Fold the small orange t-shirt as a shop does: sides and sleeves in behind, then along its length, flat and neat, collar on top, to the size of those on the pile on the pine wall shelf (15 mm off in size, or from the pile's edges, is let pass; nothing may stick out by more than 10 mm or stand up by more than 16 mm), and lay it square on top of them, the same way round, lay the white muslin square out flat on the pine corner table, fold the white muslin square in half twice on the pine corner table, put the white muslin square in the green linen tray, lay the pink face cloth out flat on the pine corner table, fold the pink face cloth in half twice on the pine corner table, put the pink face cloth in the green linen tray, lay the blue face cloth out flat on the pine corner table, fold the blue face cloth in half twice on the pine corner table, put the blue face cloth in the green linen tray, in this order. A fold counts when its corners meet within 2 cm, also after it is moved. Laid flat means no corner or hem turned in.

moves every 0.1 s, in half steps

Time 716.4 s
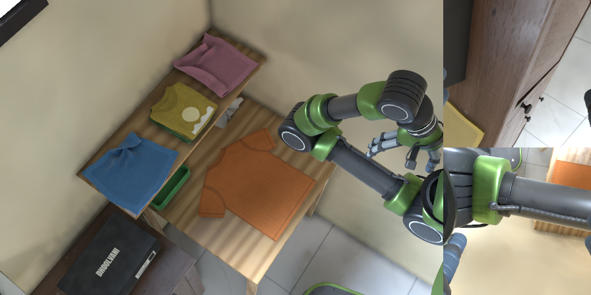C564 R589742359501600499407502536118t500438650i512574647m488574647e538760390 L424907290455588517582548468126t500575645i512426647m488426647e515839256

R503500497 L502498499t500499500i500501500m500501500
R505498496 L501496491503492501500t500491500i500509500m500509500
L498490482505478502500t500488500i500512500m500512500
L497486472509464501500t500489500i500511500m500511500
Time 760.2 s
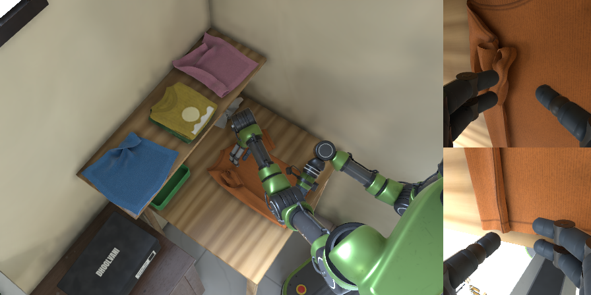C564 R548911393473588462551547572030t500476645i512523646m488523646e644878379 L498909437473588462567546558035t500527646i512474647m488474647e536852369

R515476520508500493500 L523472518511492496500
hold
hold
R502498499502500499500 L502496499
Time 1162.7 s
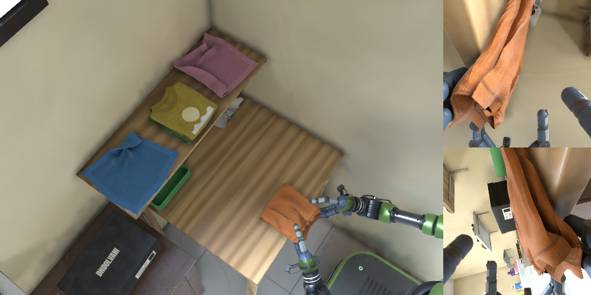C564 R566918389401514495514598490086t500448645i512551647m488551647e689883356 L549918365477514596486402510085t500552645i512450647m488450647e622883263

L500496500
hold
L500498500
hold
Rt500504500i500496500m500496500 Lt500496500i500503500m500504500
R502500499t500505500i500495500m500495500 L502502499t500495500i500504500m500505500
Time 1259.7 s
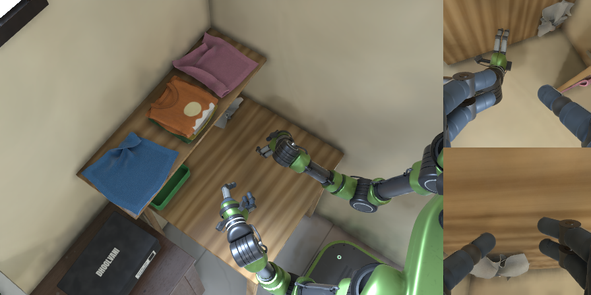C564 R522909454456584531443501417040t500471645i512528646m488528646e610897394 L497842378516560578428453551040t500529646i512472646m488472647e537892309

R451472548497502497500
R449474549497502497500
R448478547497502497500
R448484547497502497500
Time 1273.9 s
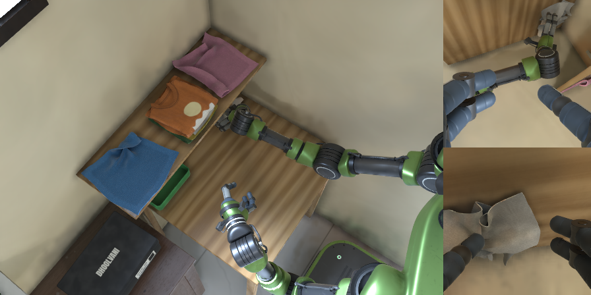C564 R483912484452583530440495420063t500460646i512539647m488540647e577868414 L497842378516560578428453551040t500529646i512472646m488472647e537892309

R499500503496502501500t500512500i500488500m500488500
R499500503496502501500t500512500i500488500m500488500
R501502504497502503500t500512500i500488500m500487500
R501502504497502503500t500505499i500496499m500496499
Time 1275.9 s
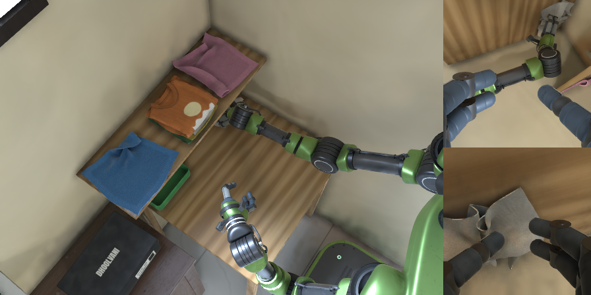C564 R481914487449582526436484425023t500479646i512520646m488519647e575863418 L497842378516560578428453551040t500529646i512472646m488472647e537893309

R499502504496502501500
R501500504496502501500
R503500501
hold
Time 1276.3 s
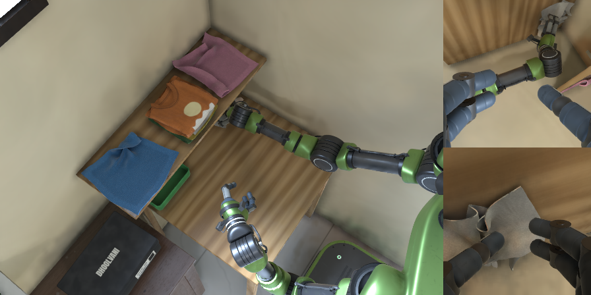C564 R481915488448582525435482426023t500479646i512520646m488519647e574862419 L497842378516560578428453551040t500529646i512472646m488472647e537893309

R502498499
hold
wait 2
R502504499
R502512499
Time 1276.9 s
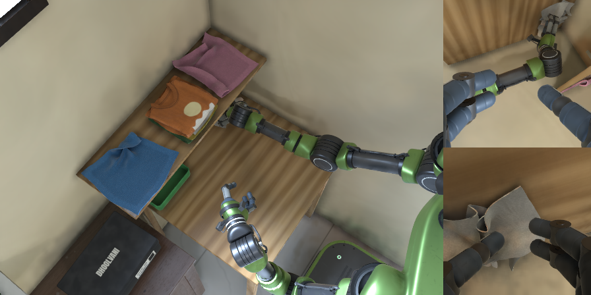C564 R481915488448582525435482426023t500479646i512520646m488519647e574861419 L497842378516560578428453551040t500529646i512472646m488472647e537893309

R500518500
R500518500
R500520500
R500520500
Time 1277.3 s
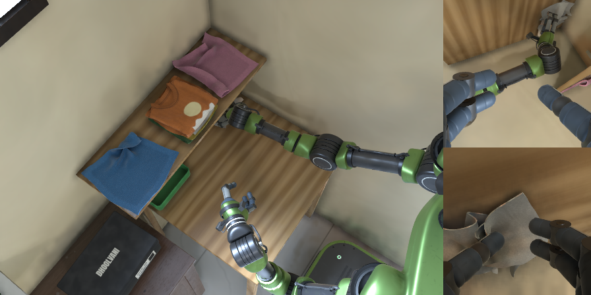C564 R480918488448582525435482426023t500479646i512520646m488519647e573860420 L497842378516560578428453551040t500529646i512472646m488472647e537893309

R501520502
R501520502
R501518502
R500518500
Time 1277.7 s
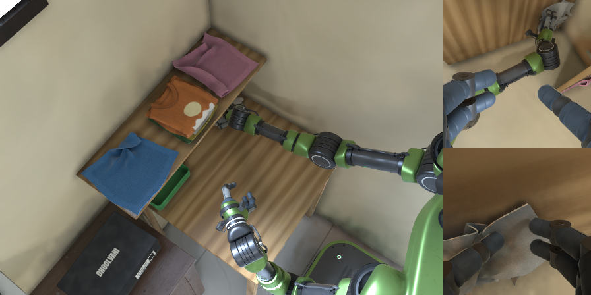C564 R480922489448582525435482426023t500479646i512520646m488519647e572857420 L497842378516560578428453551040t500529646i512472646m488472647e537893309

hold
R503508497
hold
hold
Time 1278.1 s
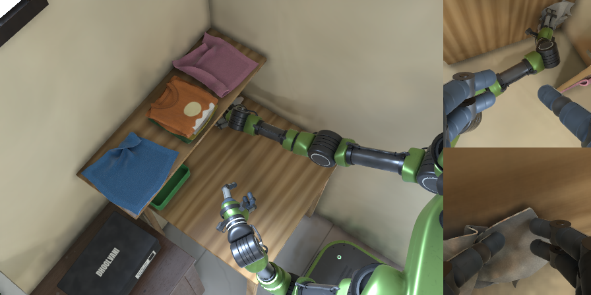C564 R480923489448582526435482426023t500480645i512520646m488519647e571856421 L497842378516560578428453551040t500529646i512472646m488472647e537892309

hold
Rt500498501
Rt500503501i500496500m500496500
R506506498498500501500t500504500i500495500m500495500
R506506500
R507506502496500501500t500505500i500495500m500495500
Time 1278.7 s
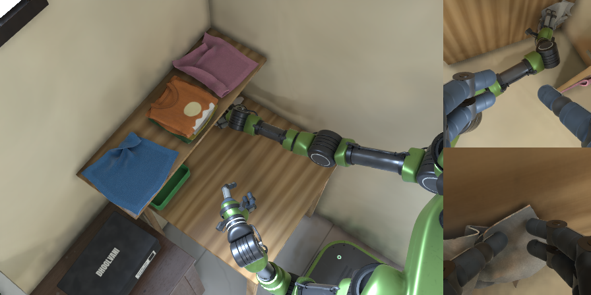C564 R480923489448582526435482426016t500483645i512516647m488516647e571856421 L497842378516560578428453551040t500529646i512472646m488472647e537893309

R510506503i500495500m500495500
R510504505497500503500t500504500m500495500
R511504507t500504500i500495500m500495500
R513504506t500505500i500494500m500495500
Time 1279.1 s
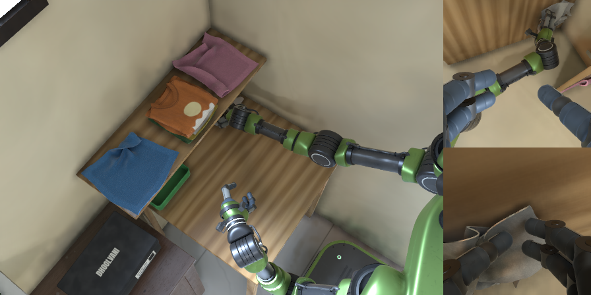C564 R480923490447581524436480426009t500488645i512516647m488511647e572857421 L497842377516560578428453551040t500529646i512472646m488472647e537892309

R513504506498500501500m500495500
R513504506498500501500t500504500i500492499m500495500
R513504506496500501500t500505500i500491499m500495500
Rm500495500
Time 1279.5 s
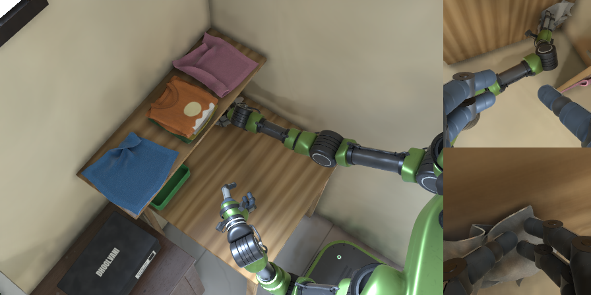C564 R481922491446581523436478426000t500493645i512514648m488505647e573858422 L497842378516560578428453551040t500529646i512472646m488472647e537892309

Rt500505500i500491498m500495500
R509506501t500505500i500490498
Ri500490498
hold
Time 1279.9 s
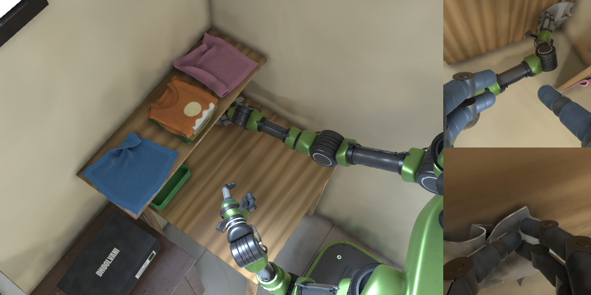C564 R481922491445581522436477426000t500496646i512510649m488504648e574858422 L497842378516560578428453551040t500529646i512472646m488472647e537892309

Ri500490498
Ri500494498m500495498
Rt500514492i500485493m500486493
Rt500525484i500477488m500478488
Rt500531477i500471483m500472482
Rt500528479i500474485m500473483
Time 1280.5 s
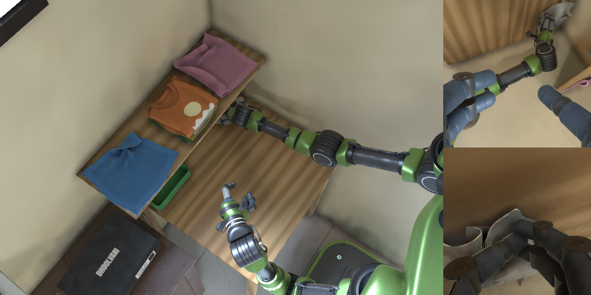C564 R481922491445581522436477426000t500503643i512504646m488500646e574858422 L497842378516560578428453551040t500529646i512472646m488472647e537893309

Rt500524482i500476486m500476485
Rt500520485i500479488m500482489
hold
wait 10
R511496494
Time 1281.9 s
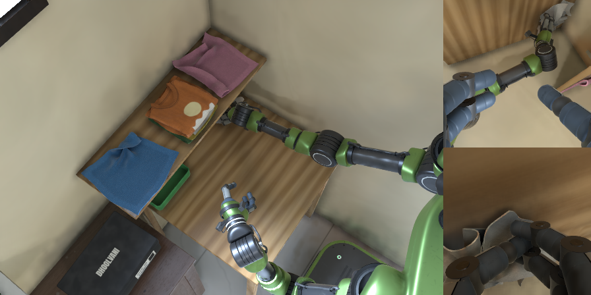C564 R481922491445581522436477426000t500506641i512502645m488493643e574858422 L497842378516560578428453551040t500529646i512472646m488472647e537892309

R514488491
R515480489i500479488
R514472487
R514468485
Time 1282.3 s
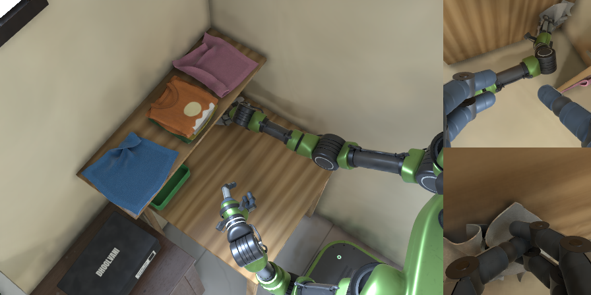C564 R483920490446581522436478427000t500506641i512501645m488493643e576863421 L497842378516560578428453551040t500529646i512472646m488472647e537893309

R514470485
R514470485t500489505i500503502m500511504
R513472487i500504502
R511478490t500489504i500504502
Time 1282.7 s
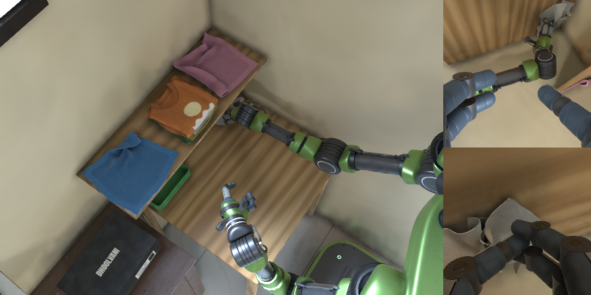C564 R485915488446581523436478426000t500503642i512504646m488496643e578867419 L497842378516560578428453551040t500529646i512472646m488472647e537892309

Ri500503501
hold
Rt500492503i500502501
hold
Rt500492502m500510504
Ri500503501
R502498499
Rt500493502i500502501m500510505
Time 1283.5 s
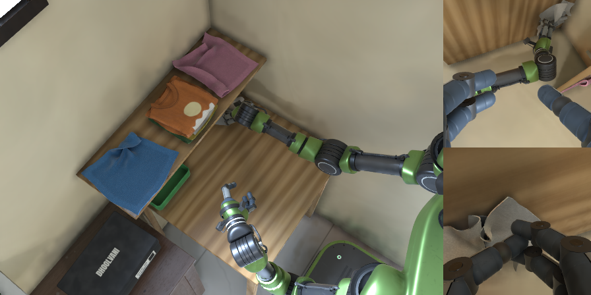C564 R485915487446581522436478427000t500502641i512503646m488495642e579868418 L497842378516560578428453551040t500529646i512472646m488472647e537892309

R500500500m500510505
R498506507507500496500t500493502i500503501
R496514512513500489500t500493502m500511505
R493520517518500485500m500512505
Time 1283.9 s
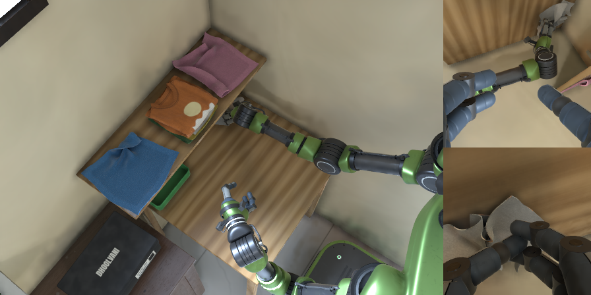C564 R484916489448582526435482426000t500501640i512502645m488494642e578867418 L497842378516560578428453551040t500529646i512472646m488472647e537892309

R492522520520500483500t500493502
R494520515514500487500i500505502
R496518508510500492500
R501516502
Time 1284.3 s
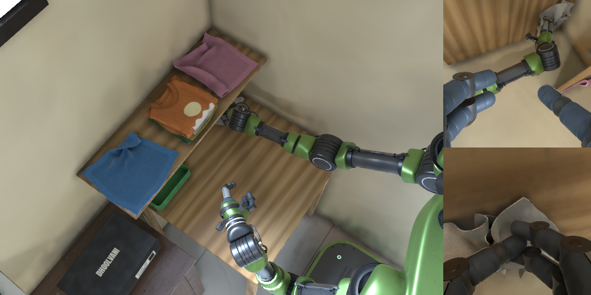C564 R483920491454583532434493425000t500500640i512502645m488493641e573860419 L497842378516560578428453551040t500529646i512472646m488472647e537892309

R502514499
R502514499
R503514497i500506502m500513506
R509510484
